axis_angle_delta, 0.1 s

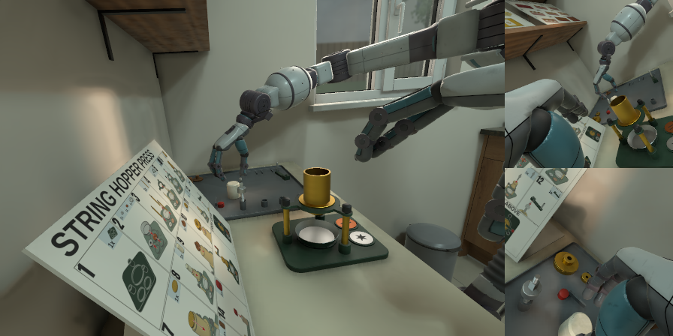R 803 -307 99, -1 0 -100, 93 36 -1, 52, tips 21 22 153, 34 94 155, 9 94 155. L 536 192 234, 26 -36 -90, -51 73 -45, 119, tips 21 14 152, 30 -130 154, 6 -130 154. Base. Camera 742 435 344, -1 -95 -30, -100 4 -7

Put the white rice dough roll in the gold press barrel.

right position: 0.2 -0.1 -1.1; rotation: -0.40 -0.71 -0.58 0.5; gripper: 5.2; thumb: 0.0 0.0 0.0; index: 0.0 -0.1 0.0; middle: 0.0 0.0 0.0
left position: 0.0 0.0 0.0; thumb: 0.0 0.0 0.0; index: 0.0 0.0 0.0; middle: 0.0 0.0 0.0
base: 0.0 0.0 0.0
